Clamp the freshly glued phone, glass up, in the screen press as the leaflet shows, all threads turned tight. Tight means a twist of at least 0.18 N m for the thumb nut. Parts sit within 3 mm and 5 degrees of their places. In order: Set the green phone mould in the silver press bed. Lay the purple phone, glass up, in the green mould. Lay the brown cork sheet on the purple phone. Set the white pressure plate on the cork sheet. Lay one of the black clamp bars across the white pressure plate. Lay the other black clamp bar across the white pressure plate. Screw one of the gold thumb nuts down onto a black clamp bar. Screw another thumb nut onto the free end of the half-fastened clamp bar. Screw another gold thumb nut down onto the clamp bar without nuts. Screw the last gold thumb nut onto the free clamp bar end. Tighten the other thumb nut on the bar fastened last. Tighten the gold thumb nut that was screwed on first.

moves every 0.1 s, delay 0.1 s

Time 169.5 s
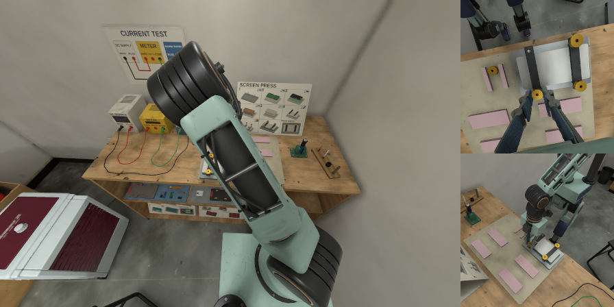C551 R499657369501600500400501498025e485531302

hold
R500500500500500500500
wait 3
R499500499500476500510
R498499499500453500508
R499499499500445500500
R500499500500445500500
R500500500500446500500
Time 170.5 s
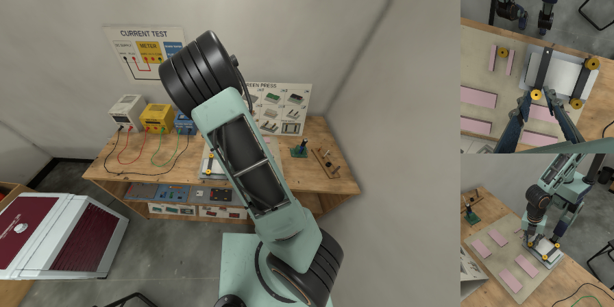C551 R499657369500600500416500446033e491528303

R500500500500445500500
R501500500500445499500
R501500500500446499500
R500500500500445500500
R500500500500446500500
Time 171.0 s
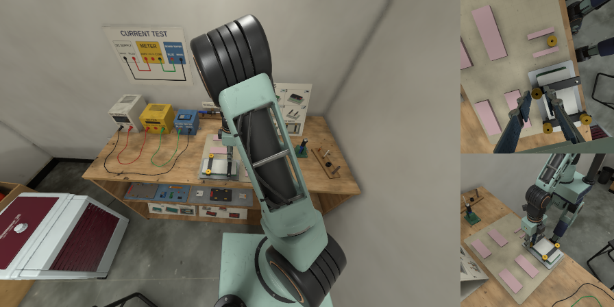C551 R499657368501600500503500400033e501524306

R501500500500446500500
R500500500499445499500
R501500500500446499500
R500500500500446500500
R501500500499446500500
